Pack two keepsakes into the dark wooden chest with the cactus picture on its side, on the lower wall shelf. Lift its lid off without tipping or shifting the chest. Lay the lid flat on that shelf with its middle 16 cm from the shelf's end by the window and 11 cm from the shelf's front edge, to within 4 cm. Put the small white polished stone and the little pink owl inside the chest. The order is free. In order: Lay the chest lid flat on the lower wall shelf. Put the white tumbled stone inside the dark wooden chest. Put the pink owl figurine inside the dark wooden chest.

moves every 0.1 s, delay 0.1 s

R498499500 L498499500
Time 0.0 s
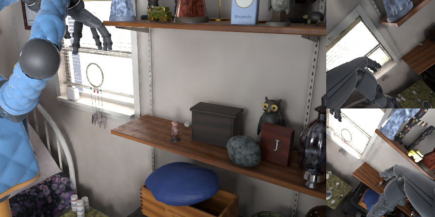C518 R437536522500600500558500582096t517487622i529606624m506607625r482607621e428530437 L385533593500600500442500418096t517513622i529394624m506393625r482393621e302509607

Rt500499499i500502499
Rt500492497i501509496m500505498r500502499
Rt500484492i502516491m500514492r499510495
R497498499t500480488i503523484m500518487r499513491 L497499499
Rt500484488i502517487m500517487r498520485
Rt500491492m500511490r498514489
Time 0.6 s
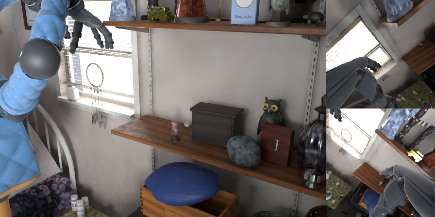C518 R437536522500600500558500582096t517472615i531621616m506619617r481615616e428530437 L385534593500600500442500418096t517513622i529394624m506393625r482393621e303509607

Ri500503496m500506495r499509493
Ri500501498r500503497
Rr500502498
hold
R500499499
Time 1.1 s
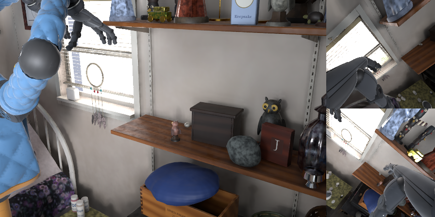C518 R437536522500600500558500581096t517464607i532630607m506631608r480630604e428530437 L385534593500600500442500418096t517513622i529394624m506393625r482393621e302509607

R503499499501501500500
R506498498503502501500t500499499
R510498497504502502500e502507496
R513499496504502502500e502508496
R516500495504503502500e504510496
